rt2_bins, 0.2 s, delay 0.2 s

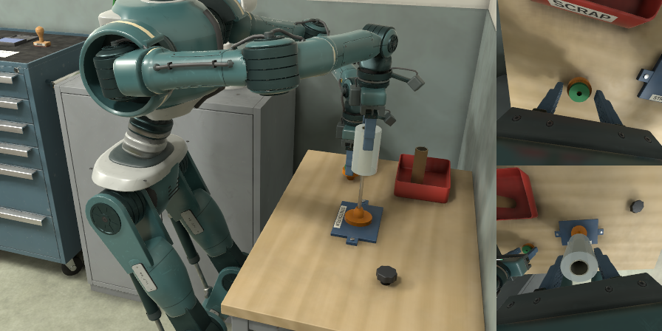R 491 -5 1012, 0 0 -100, 17 -98 0, 55. L 438 206 841, 0 0 -100, 0 -100 0, 60. Base. Camera 587 -1078 1469, -29 85 -44, 95 32 0

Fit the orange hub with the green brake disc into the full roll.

0 128 128 100 128 128 128 139 128 128 128 128 128 128 233 128 128 128
